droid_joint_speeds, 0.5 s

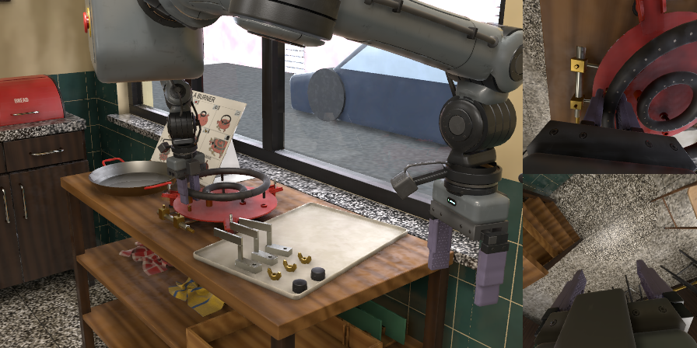R joints -32 90 16 108 -74 -5 108, 336 -519 1117, 0 0 -100, 0 -100 0, 94. L joints 47 88 -118 119 -17 -31 30, 150 431 928, 7 2 -100, 93 35 7, 25. Torso joints 646. Base. Camera -124 -1126 1484, 28 91 -30, 95 -30 -1

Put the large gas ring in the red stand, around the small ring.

[0.00, 0.00, 0.00, 0.00, 0.00, 0.00, 0.00, 0.00, -0.03, -0.07, -0.01, -0.07, 0.04, 0.01, 0.01, 1.00, 0.000, 0.000, 0.000, 0.000]
